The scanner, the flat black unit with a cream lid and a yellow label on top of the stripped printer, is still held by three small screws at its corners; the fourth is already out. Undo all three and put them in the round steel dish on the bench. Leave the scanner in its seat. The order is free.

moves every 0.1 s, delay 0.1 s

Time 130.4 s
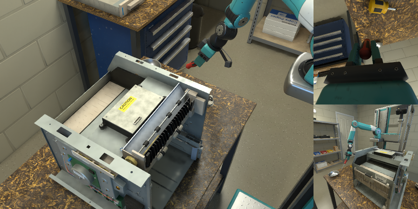C548 R548712503457590511450487414027e584593482

R513522489497499495500
R511523490497499494500
R510524490497499494500
R508523491497500495500
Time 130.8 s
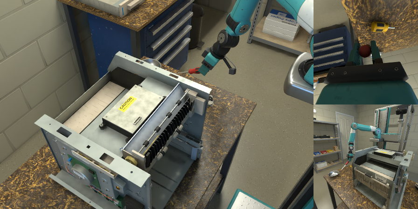C548 R554721499463593507450487414027e584600483

R507523492497500495500
R505521494497499495500
R504519494497499495500
R503515496498500496500
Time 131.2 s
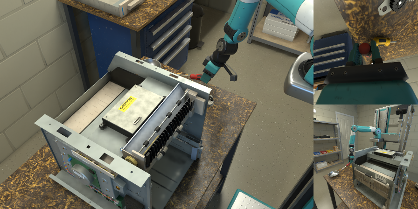C548 R556730496469595504450487414027e582607483

R502513496498500497500
R501511497499500497500
R501510498499500497500
R501506499
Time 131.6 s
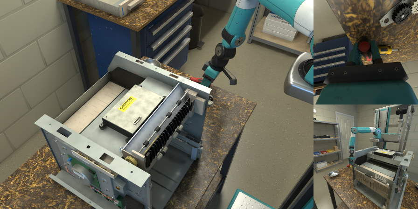C548 R557735494472596502450487415027e581611483

hold
R500502500499500499500
hold
hold
